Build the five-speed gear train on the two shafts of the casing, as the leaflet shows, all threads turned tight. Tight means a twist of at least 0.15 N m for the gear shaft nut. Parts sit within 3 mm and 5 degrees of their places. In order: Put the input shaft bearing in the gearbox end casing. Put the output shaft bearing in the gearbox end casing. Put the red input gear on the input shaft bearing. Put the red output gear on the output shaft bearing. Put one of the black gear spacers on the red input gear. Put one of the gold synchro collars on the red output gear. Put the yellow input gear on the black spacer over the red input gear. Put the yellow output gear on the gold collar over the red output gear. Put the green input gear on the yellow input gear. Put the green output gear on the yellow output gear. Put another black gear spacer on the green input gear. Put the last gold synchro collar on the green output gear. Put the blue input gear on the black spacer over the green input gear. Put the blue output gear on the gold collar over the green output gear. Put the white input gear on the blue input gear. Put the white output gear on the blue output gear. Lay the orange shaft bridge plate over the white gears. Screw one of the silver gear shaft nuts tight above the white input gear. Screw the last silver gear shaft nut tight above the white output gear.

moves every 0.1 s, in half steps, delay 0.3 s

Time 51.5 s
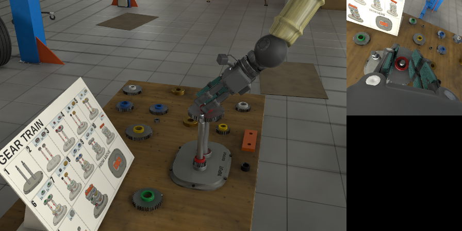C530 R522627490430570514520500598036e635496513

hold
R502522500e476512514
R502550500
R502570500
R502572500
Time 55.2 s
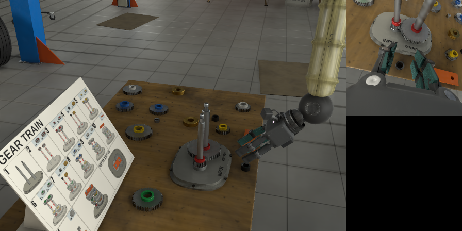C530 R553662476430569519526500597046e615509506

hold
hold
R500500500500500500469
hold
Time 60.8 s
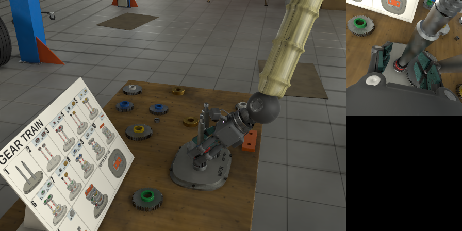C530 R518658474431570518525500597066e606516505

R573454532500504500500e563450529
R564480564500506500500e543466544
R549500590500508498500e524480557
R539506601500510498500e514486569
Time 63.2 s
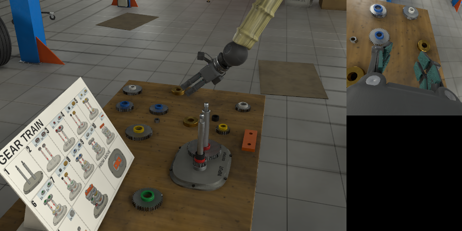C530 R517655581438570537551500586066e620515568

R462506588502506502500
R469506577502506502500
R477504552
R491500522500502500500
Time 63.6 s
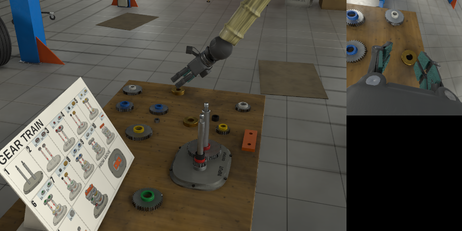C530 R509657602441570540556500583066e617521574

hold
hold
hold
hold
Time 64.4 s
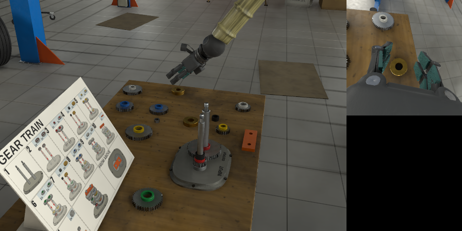C530 R505658612441570541558500582066e614525575

R502534498
R501528496
R500516500
hold
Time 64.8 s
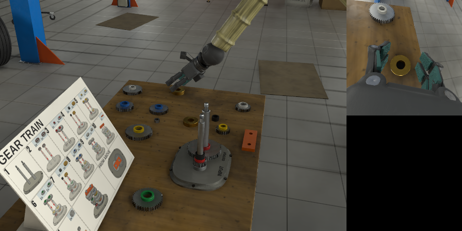C530 R505667611442570541558500582074e611530580

hold
hold
hold
R502500498500500500469
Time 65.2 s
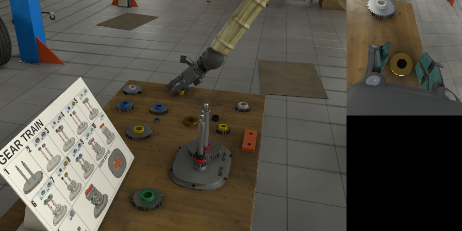C530 R505670611441570541558500582074e610533583

hold
hold
hold
R498494500
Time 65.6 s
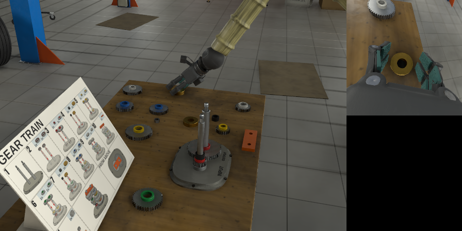C530 R505670611441570541558500582066e610533583

R500470498
R501442492
R505424465500496500500
R511424436500492500500
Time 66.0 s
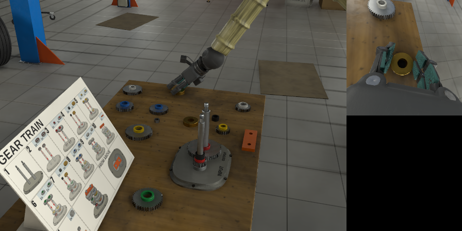C530 R505670611442570541558500582055e610533583

R514436417502490500500
R515448409502488500500
R514452403500486500500
R514452403500486500500
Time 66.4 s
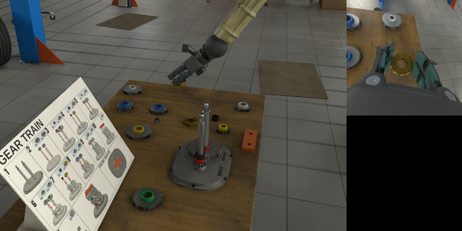C530 R506655602440570539554500584055e615522574

R514452403500488500500
R514452401500488500500
R514454401498486500500
R515452405498486500500
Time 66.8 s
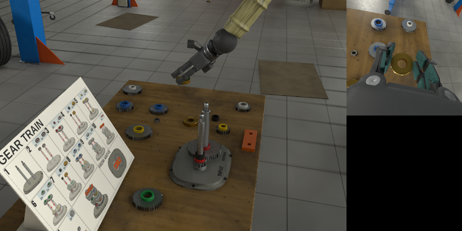C530 R509645582436569534546499589055e621512563

R515452405500488500500
R514454403500488500500
R514452399500486500500
R516454403500488498500
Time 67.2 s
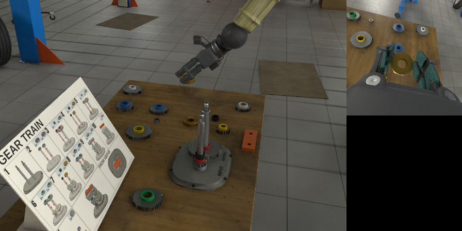C530 R512635562433569527538500593055e627504551

R516456403500488498500
R514458401500488500500
R514464401500488500500
R516470399500488500500
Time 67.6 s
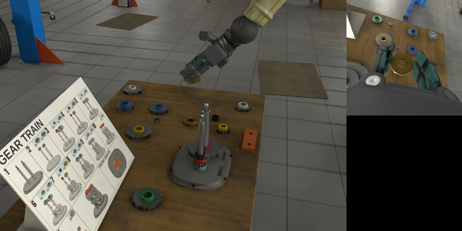C530 R515625541432570521529500596055e635497533

R517478396500486500500
R517484394500486500500
R516494399500486500500
R516502399500484500500
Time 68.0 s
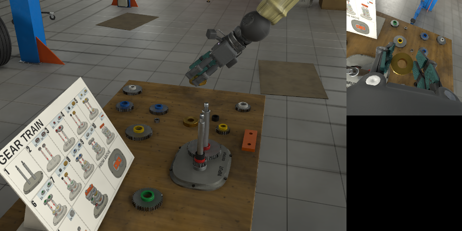C530 R518618519430570515521500598055e643493513

R513508411498486500500
R513512434498488500500
R507508463
hold
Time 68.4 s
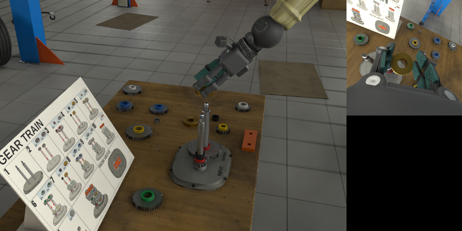C530 R522618497429570508510499599055e647492502

hold
hold
hold
hold
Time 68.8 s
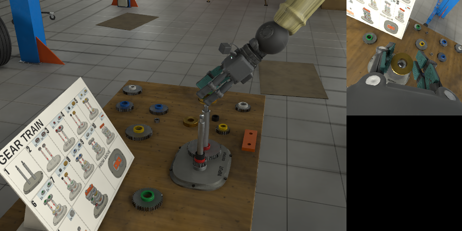C530 R523619490428570504506500600055e646492503

R498516500
R496534501
R496540503
R498534502
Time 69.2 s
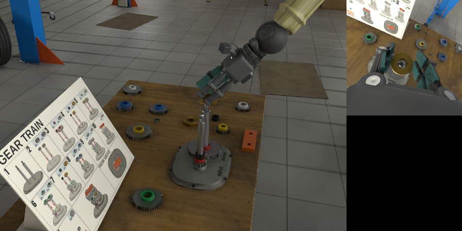C530 R523619490428570504506500600055e646492503

R504528497
R502526500
R500516502
hold
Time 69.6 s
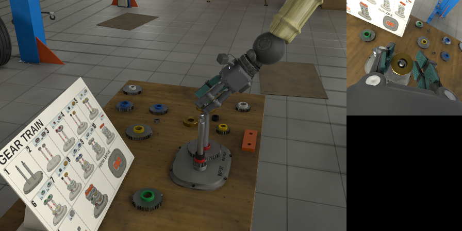C530 R522628490428569504506500600055e637495513

hold
R500528500
R500560500
R500580502
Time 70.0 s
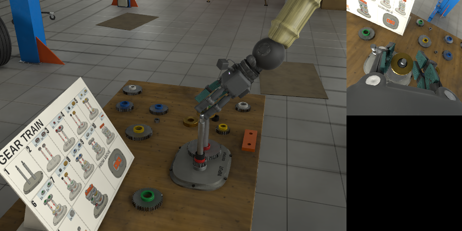C530 R522631490428570504506500600055e633497517

R500580502
R502576502
R502570502
R502554502
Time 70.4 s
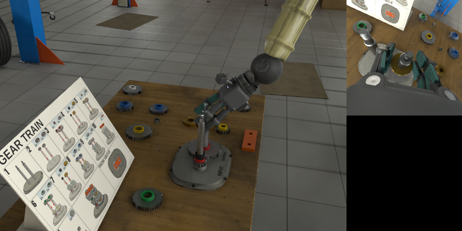C530 R522643490428570504506500600054e623503523

R502536502
R502516502
hold
R500502502
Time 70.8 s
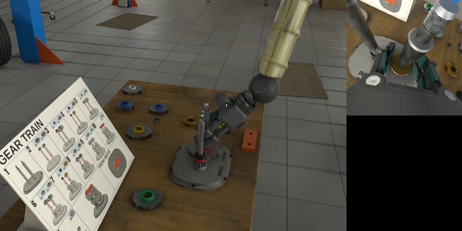C530 R522657490428569504506500600054e609513529

hold
R500504502500500500512
hold
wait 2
R506494499
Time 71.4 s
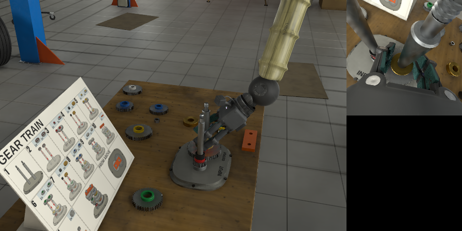C530 R522658490428569504506500600055e608514530

R522478499
R542460498
R562446507
R570448524502502498500
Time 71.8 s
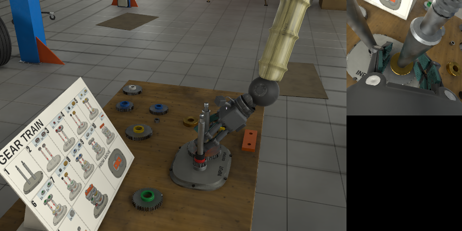C530 R523658490428569504506500600066e608514530

R561476556500508498500
R544508581500512500500
R530528597500514500500
R523532602500514498500
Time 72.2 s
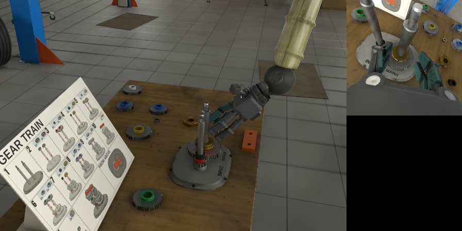C530 R534648492428569505506500600066e620505532

R519530600500514500500
R512530597502514500500
R502528585502514500500
R496520567502512500500
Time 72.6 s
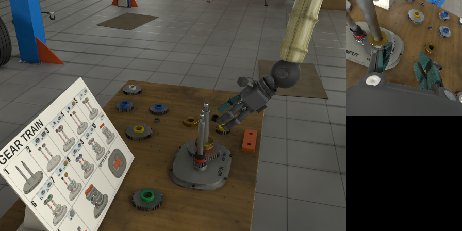C530 R542652512429570511515501599066e623506547

R495510537500508500500
hold
R500500500
hold
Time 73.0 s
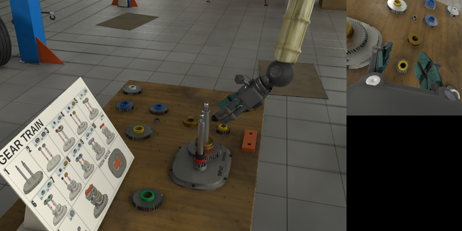C530 R543658530430569517524500597066e621511559

R500502498502500500482
R501516496
R501532496500500500500
R500540498
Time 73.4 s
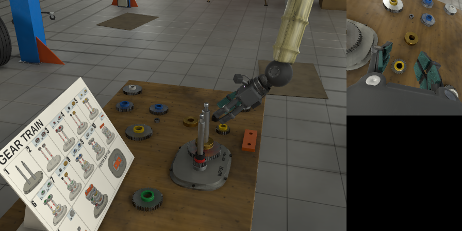C530 R543658532430570518526500597066e621511560

R500538500
R500520498
R502506498
hold
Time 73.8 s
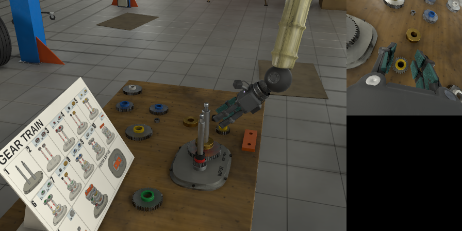C530 R543664531431570519526500597048e616515561

hold
R500500500500500500469
hold
R500498500
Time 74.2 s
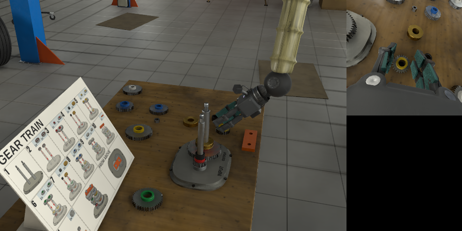C530 R543667531431569519526500597048e613518561

hold
R500494500
R500470498
R499442496
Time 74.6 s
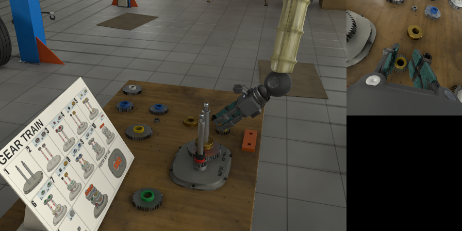C530 R543667531431570518526500597036e613518562

R497416480500502500500
R493404465500504500500
R487404451500506500500
R486408445500508500500
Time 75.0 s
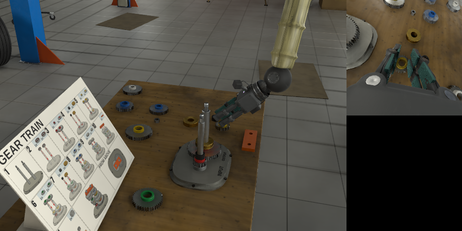C530 R543661531431570518526500597028e619513560

R485410441500508500500
R485410439500506500500
R483414436500506500500e575466364
R478420432500508500500e566480369
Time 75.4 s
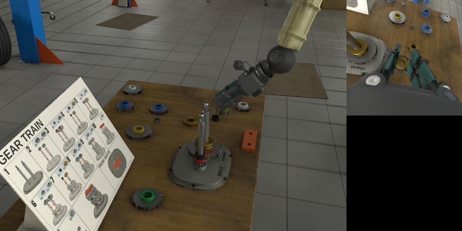C530 R541641522432570521530500595028e634498540

R473428427500508500500e550492396
R468438422500508500500e522500444
R464454416500508500500e493506477
R459470411500510500500e471512480
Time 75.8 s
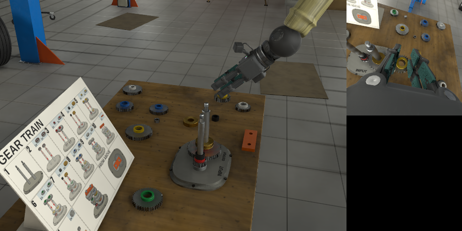C530 R537623509433570525535500594028e650490511

R454492408500510502500e454522464
R452506408498508502500e439528472
R459518425498506500500e434530489
R468522444498504500500e444528488
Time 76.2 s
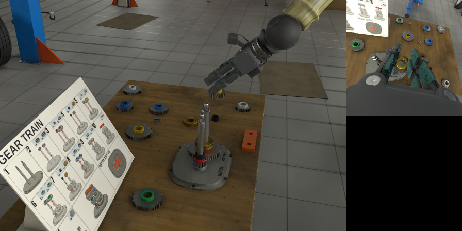C530 R529612491435570530542499591028e650491502

R482514470
hold
R502496500500500500500
hold
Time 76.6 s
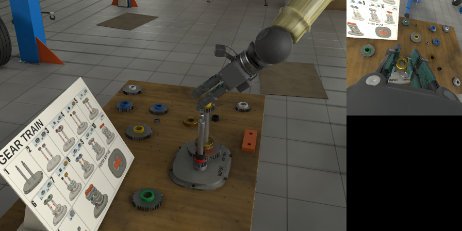C530 R520615474437570533546500589028e637497498

R500500500
hold
R500502502500496502500
R497508505500490502500
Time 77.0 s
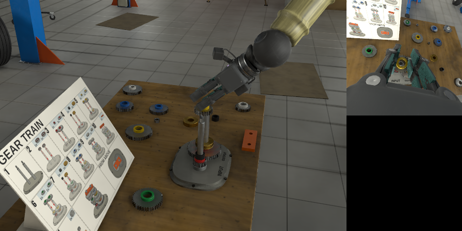C530 R519616473437570533547500589028e636498497

R496520503500490500500
R498528502500492500500
R500530500e486510490
R502530500e477512507
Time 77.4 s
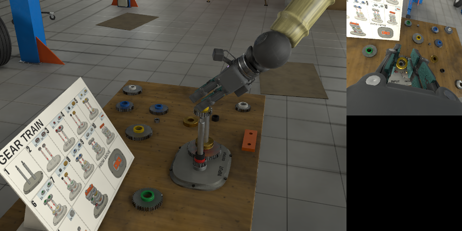C530 R519617473435569531543500590028e636498497

R500530500e470512516
R500526500e474510514
R500514500
hold
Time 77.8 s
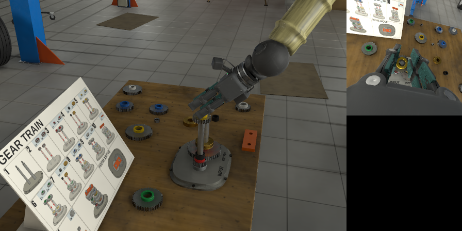C530 R518623474434569529540500591028e633500496

R502498500
hold
R500502500
R500524500
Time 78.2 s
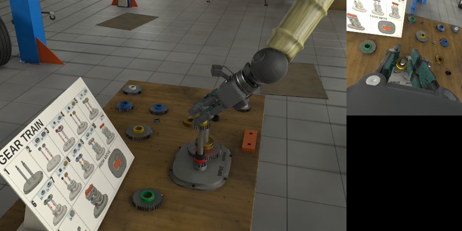C530 R518627474434569529540500592028e630501498

R500550500e473522480
R500568500e450530501
R500574500e443536508
R500568500e452534493
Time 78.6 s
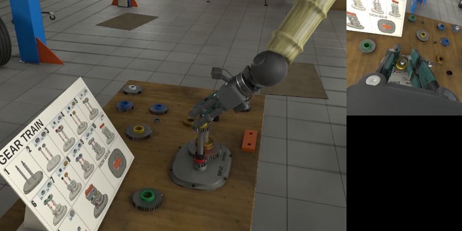C530 R518631474434569529540500592028e629502496

R502558500e465530483
R502542500
R502530500
R500514500
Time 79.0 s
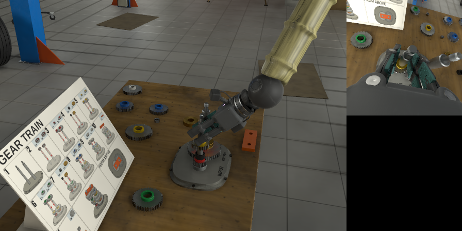C530 R518645474434569529540500592028e619509495

hold
hold
R500506500500500498526
hold
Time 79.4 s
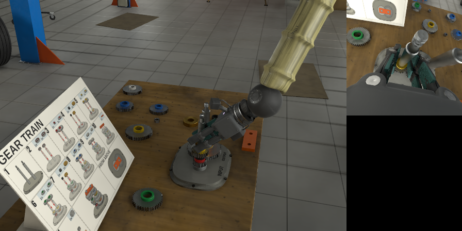C530 R518650474434569529540500592028e615512493

hold
hold
R511488494
R530468486
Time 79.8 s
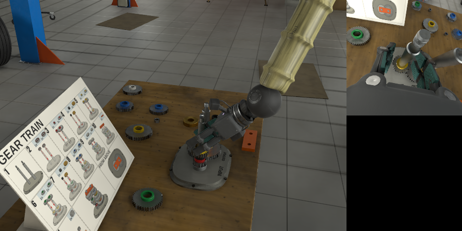C530 R518651474434570529540500592054e615512493

R546446481
R551426478e565452515
R534412487e561454534
R504404501500498500500e552460553
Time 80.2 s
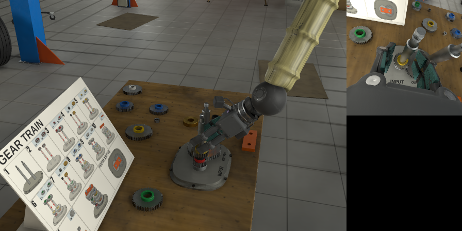C530 R522647472434570529540500592054e618510493

R476408516500496500500e534470566
R454414531500494500500
R440438547500494500500
R432468560500494500500
